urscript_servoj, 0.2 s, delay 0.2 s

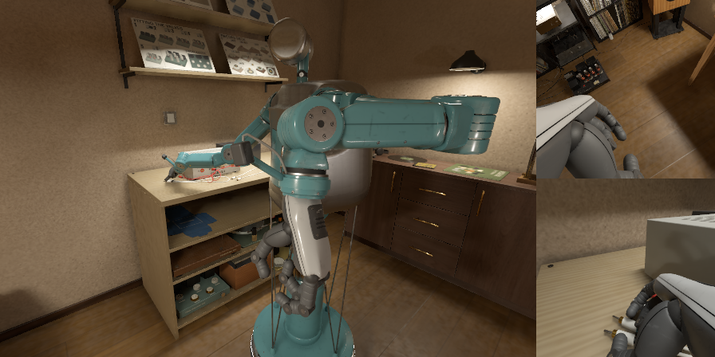R joints 42 13 36 48 128 44 -71, 569 -628 837, 63 -24 -74, -35 -94 0, 15, tips 17 27 106, 17 70 108, 7 44 74. L joints 100 106 -94 106 -103 84 -56, 336 593 1028, 43 -33 -84, 38 -78 50, 12, tips 17 -28 106, 17 -66 108, 6 -44 74. Torso joints 346. Base. Camera 421 883 1276, -26 -92 -29, -96 27 1
servoj([0.7321, 0.2309, 0.6242, 0.8343, 2.2414, 0.7676, -1.2342]) # right
rq_move(214) # right
set_thumb([0.017, 0.027, 0.106]) # right
set_index([0.017, 0.070, 0.108]) # right
set_middle([0.007, 0.044, 0.074]) # right
servoj([1.7514, 1.8485, -1.6456, 1.8492, -1.8048, 1.4631, -0.9721]) # left
rq_move(223) # left
set_thumb([0.017, -0.028, 0.106]) # left
set_index([0.017, -0.066, 0.108]) # left
set_middle([0.006, -0.044, 0.074]) # left
set_torso([0.346])
set_base([0.000, 0.000, 0.0000])

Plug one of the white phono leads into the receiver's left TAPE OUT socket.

servoj([0.6542, 0.1463, 0.6597, 1.2166, 2.3900, 0.9460, -1.5028]) # right
rq_move(217) # right
set_index([0.017, 0.067, 0.107]) # right
set_thumb([0.017, -0.028, 0.107]) # left
set_middle([0.006, -0.044, 0.073]) # left
set_base([0.000, 0.000, 0.0001])
